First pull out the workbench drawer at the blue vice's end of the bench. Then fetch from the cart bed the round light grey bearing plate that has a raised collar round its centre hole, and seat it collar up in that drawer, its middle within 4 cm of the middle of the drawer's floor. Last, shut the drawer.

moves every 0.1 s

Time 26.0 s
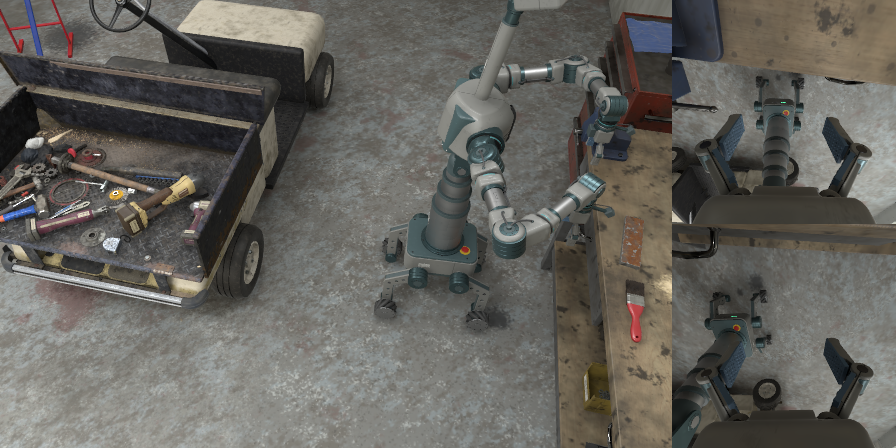C549 R692843541500600501484501401096e624801501 L733830621499600500485500401096e727792700

R499498501 L499499501
B499498500
B495494499
B490488498
B485481497
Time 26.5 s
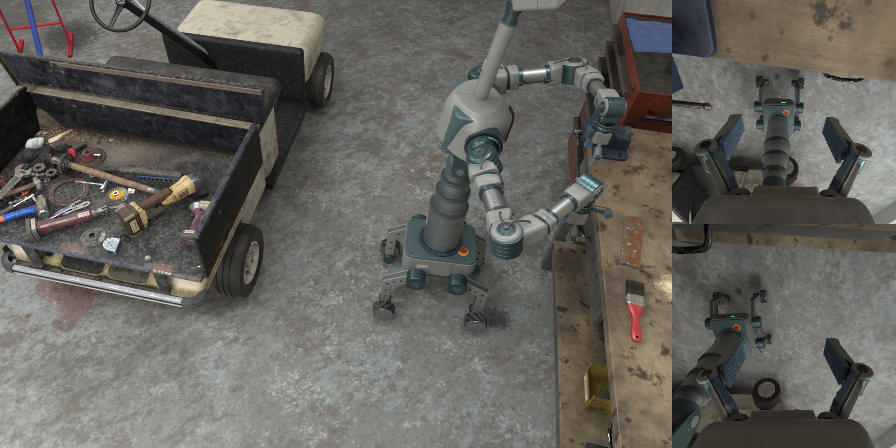C549 R688843539500600500484500401096e621802499 L730831619499600500484500401096e725792697

B480474497
B476469496
B472464495
L498498498 B468460495
B464456494
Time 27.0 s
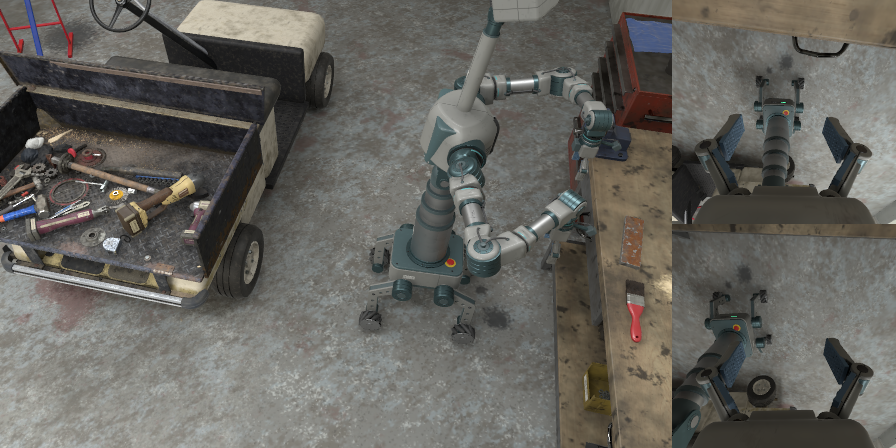C549 R671843523500600501482501402096e602802484 L714831602499600500483500402096e710792680

B462453493
B459449493
B457446493
B456445492
B455444492
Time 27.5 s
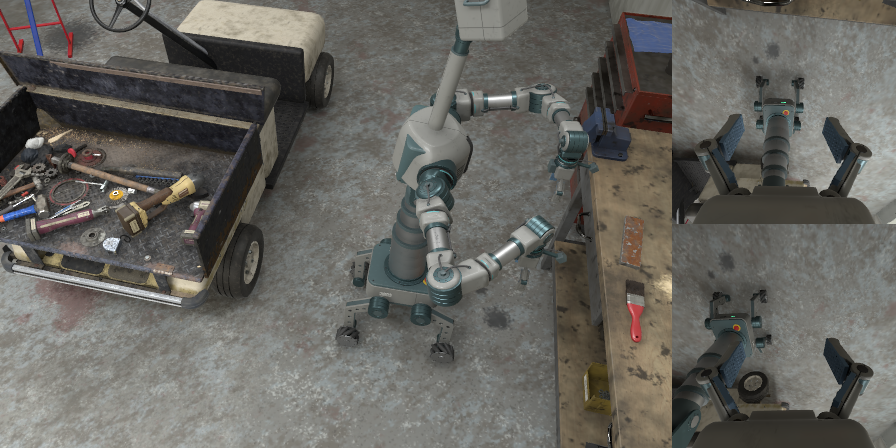C549 R641843498500600501480501402096e572802461 L686830576499600500480500402096e684792655

B454443492
B455444492
B457446492
B459448493
B460450493
